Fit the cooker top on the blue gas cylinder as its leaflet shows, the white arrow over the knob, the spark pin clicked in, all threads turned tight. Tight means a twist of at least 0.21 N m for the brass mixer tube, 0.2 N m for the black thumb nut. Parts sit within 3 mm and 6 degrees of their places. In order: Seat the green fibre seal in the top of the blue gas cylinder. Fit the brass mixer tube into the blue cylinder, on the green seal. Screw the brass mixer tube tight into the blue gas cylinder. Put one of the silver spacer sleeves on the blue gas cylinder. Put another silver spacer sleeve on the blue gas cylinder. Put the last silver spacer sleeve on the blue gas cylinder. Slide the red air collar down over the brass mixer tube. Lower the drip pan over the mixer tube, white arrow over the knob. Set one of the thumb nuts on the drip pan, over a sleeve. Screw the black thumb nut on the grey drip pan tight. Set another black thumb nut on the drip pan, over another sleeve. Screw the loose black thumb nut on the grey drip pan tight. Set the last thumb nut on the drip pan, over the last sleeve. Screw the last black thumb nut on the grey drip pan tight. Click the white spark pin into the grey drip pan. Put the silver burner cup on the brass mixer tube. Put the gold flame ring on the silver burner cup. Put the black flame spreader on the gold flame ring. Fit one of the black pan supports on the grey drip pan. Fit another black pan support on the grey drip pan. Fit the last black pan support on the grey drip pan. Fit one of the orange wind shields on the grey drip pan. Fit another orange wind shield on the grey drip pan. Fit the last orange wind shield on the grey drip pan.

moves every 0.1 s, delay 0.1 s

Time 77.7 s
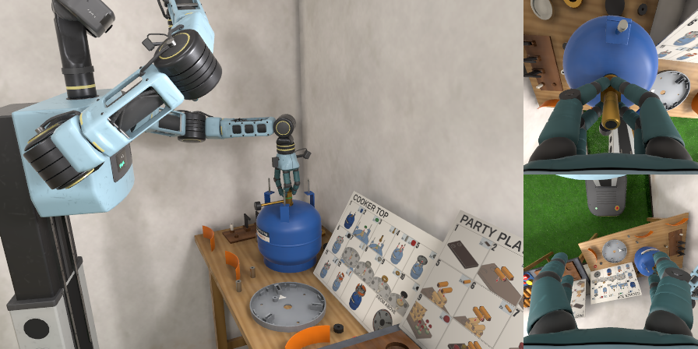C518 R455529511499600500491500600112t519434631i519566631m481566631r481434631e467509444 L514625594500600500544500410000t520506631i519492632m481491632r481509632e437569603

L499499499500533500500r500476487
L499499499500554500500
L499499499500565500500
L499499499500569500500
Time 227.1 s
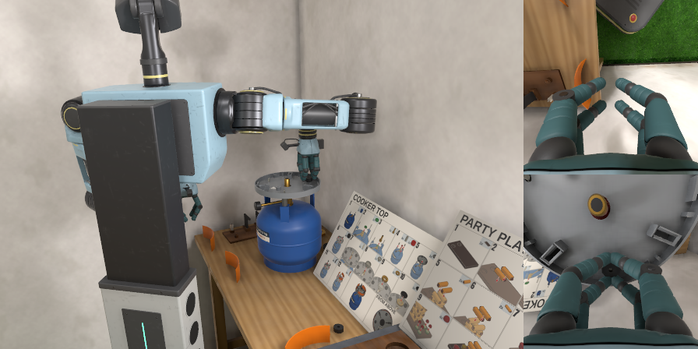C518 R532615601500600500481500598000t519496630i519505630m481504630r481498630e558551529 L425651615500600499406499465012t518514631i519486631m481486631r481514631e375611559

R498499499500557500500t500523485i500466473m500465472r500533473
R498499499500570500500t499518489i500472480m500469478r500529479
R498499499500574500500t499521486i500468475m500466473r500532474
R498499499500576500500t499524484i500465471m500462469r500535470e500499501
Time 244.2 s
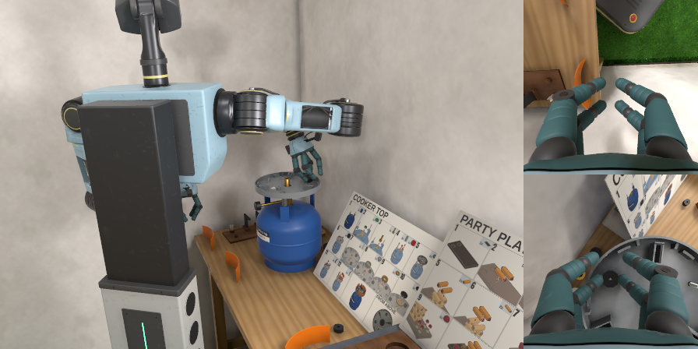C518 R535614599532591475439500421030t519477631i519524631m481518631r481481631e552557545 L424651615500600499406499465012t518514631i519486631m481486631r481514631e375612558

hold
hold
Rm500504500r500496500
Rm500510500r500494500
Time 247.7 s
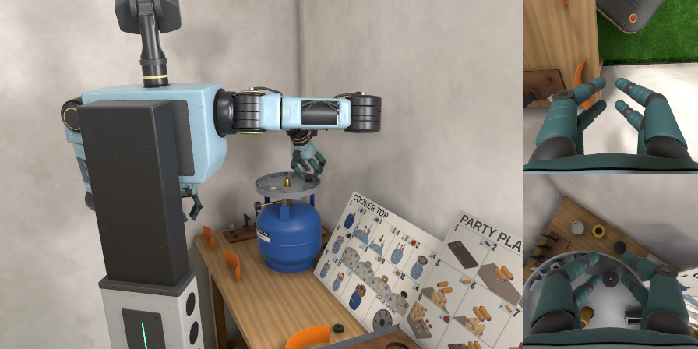C518 R534613604524591533580500440030t519477631i519524631m481523631r481477631e559549521 L424651615500600499406499465012t518514631i519486631m481486631r481514631e375612559

hold
hold
Rm500493500r500507500
Rm500483495r500518495
Rm500482494r500518494
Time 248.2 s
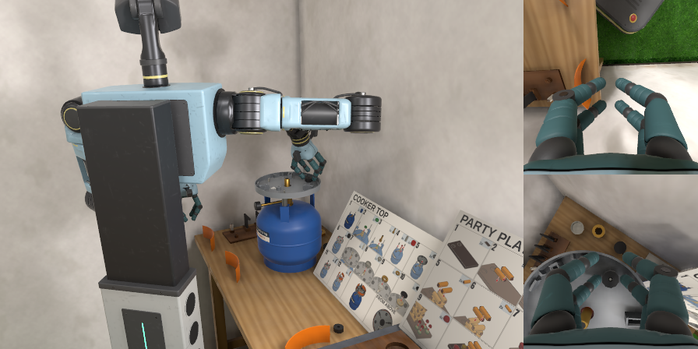C518 R534613604524591533580500440030t519477631i519524631m481519631r481480631e559549521 L424651615500600499406499465012t518514631i519486631m481486631r481514631e375612559

Rm500482493r500509500
Rr500518493
hold
hold
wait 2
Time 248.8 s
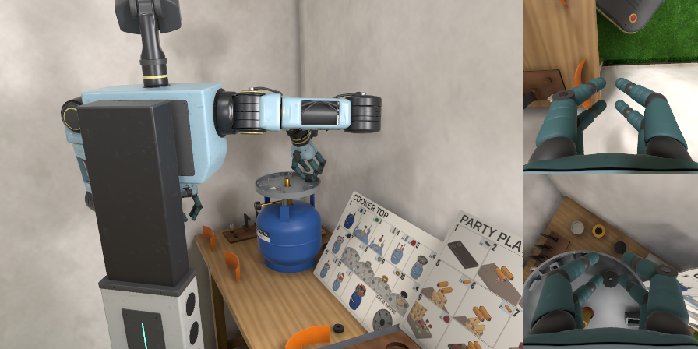C518 R534613604524591533580500441030t519477631i519524631m481518631r481481631e559549521 L424651615500600499406499465012t518514631i519486631m481486631r481514631e375612559

R499499498500515500500
R500499497500530500500
R500499496500542500500
R501499496500546499500
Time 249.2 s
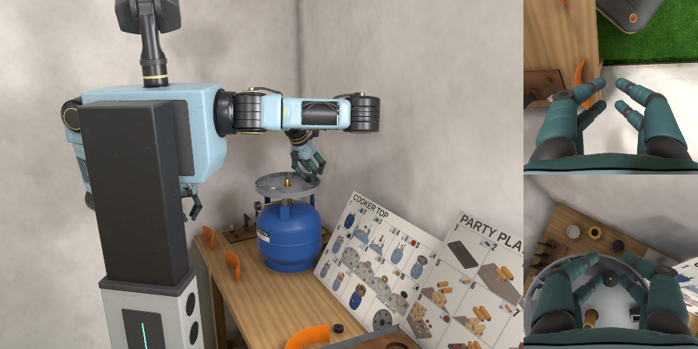C518 R535613603531592526563500422030t519477631i519524631m481518631r481481631e559551525 L424651614500600499406499465012t518514631i519486631m481486631r481514631e375612559

R501499495500547499500e494506533
R500499495500545500500e494504530
R499499496500533500500
R499499497
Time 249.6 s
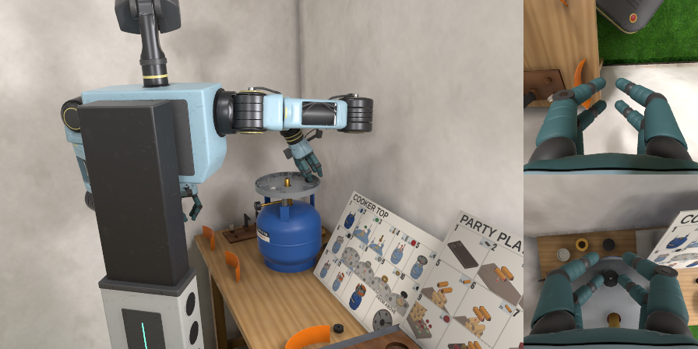C518 R536613602539592509523500403030t519477631i519524631m481518631r481482631e557552533 L424651615500600499406499465012t518514631i519486631m481486631r481514631e375612559

hold
hold
hold
hold
R500500498500514500500
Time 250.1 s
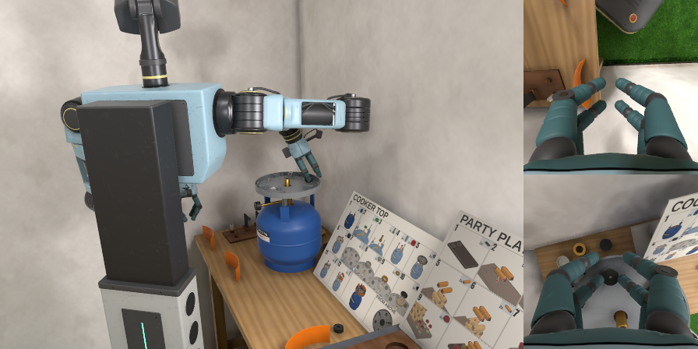C518 R535613601540591505513500401030t519477631i519524631m481518631r481482631e556552536 L424651615500600499406500465012t518514631i519486631m481486631r481514631e375612559

R498500497500527500500
R498500497500526500500
R499500498500516499500
R501500498
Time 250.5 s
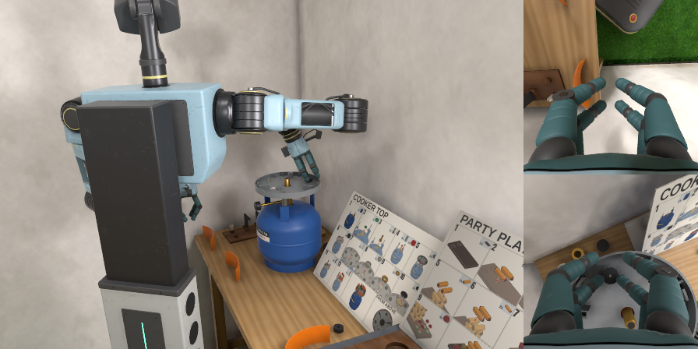C518 R534613601540592496490500401030t519477631i519524631m481516630r481483631e555554540 L424651615500600499406500465012t518514631i519486631m481486631r481514631e375612559

hold
hold
R500500498500515500500
R499500498500527500500
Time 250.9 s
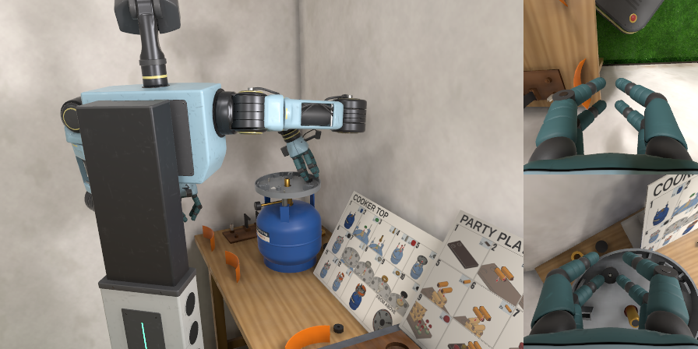C518 R534613600540591495487500401030t519477631i519524631m481516630r481483630e554554541 L424651615500600499406500465012t518514631i519486631m481486631r481514631e375612559

R498500498500527500500
hold
hold
Rm500491496r500509496
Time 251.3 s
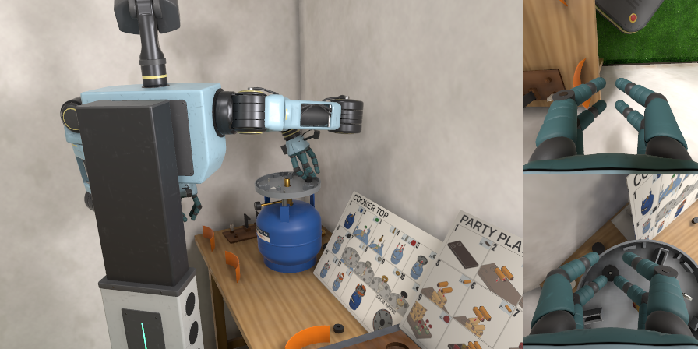C518 R533613600538591485463500407030t519477631i519524631m481512628r481487629e553555544 L424651615500600499406500465012t518514631i519486631m481486631r481514631e375612559

Rr500509497
Rm500491497
Rm500509499r500490499
Rm500507498r500492498
Rm500507498r500493498
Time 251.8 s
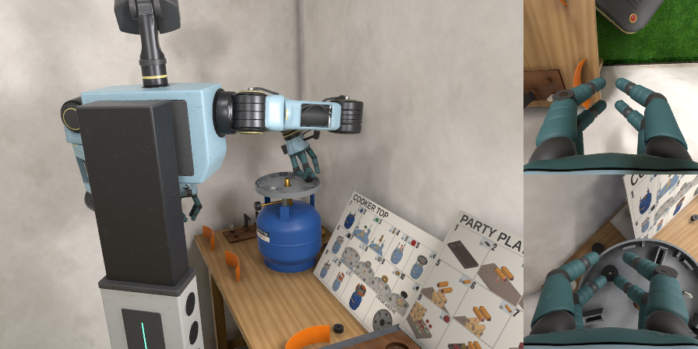C518 R534613600538591484461500408030t519477631i519524631m481515627r481483628e553555544 L424651615500600499406500465012t518514631i519486631m481486631r481514631e375612559

Rm500510499r500491498
Rm500507501r500490500
Rm500504502r500496502
Rm500500503r500502503
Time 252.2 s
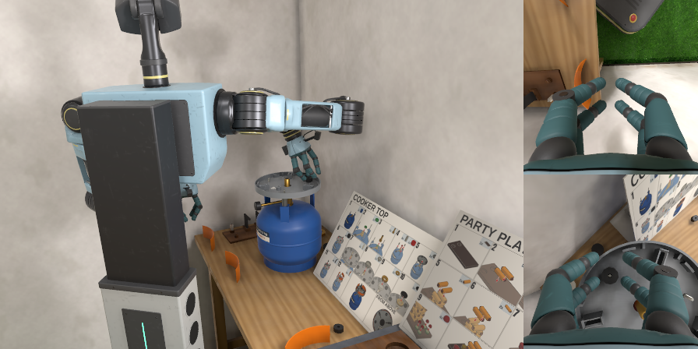C518 R534613600538591484461500408030t519477631i519524631m481523627r481474627e553555544 L425651615500600499406499465012t518514631i519486631m481486631r481514631e375612559

Rm500499503
Rr500503503
Rm500500502
Rm500500501
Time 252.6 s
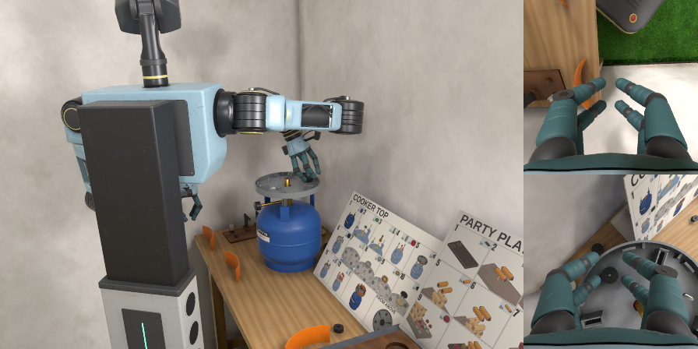C518 R534613600538591484462500408030t519477631i519524631m481523630r481477630e553555544 L424651615500600499406499465012t518514631i519486631m481486631r481514631e375612559

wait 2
R499495499t500501500i500499500m500499500r500501500
R499491499
R499489499
R499489499501503501500i500499500
R498493498502520504500
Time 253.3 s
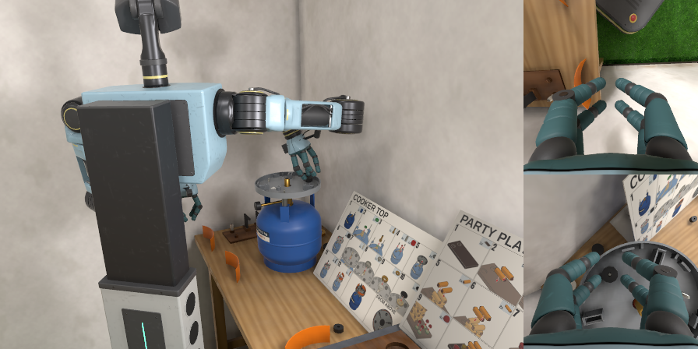C518 R534611600538591484462500408029t519478631i519523631m481522631r481478631e553554543 L424651615500600499406499465012t518514631i519486631m481486631r481514631e375612559

R497497497505539507500
R497501496507553508500
R496502495509559508500e504500489
R496502494511561507500
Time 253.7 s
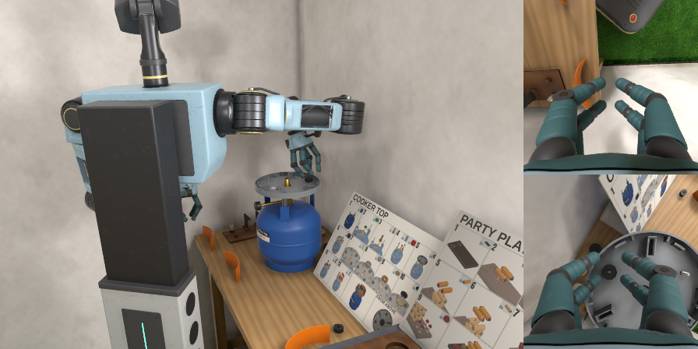C518 R533610599525594478433500426028t519478631i519522631m481522631r481478631e553555543 L424651615500600499406500465012t518514631i519486631m481486631r481514631e375612559

R496501493512562505500
R496501493513562503500
R496502493512559501500
R496504495509542500500
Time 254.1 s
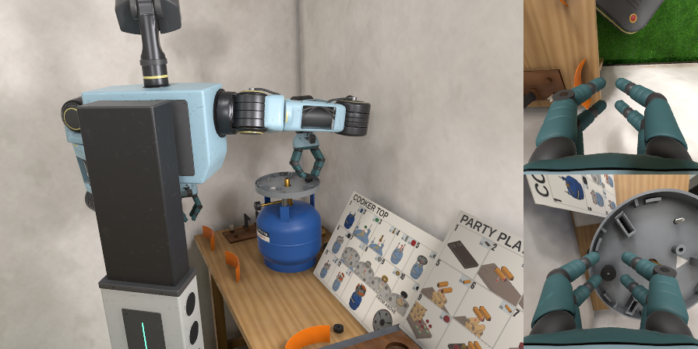C518 R532611597503598480401501486028t519478631i519522631m481522631r481478631e556554536 L424651615500600499406499465012t518514631i519486631m481486631r481514631e375612559

R497507497505523500500
R498508499
R498508500
R499506500
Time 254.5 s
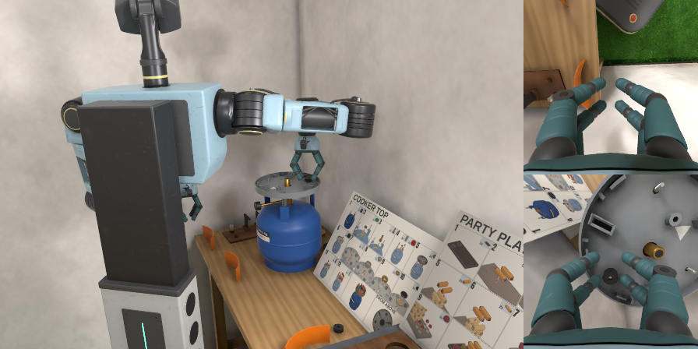C518 R531613596497599488403500523028t519478631i519522631m481522631r481478631e557554531 L424651615500600499406499465012t518514631i519486631m481486631r481514631e375612559

R499504499
R499502499500500500500
hold
hold
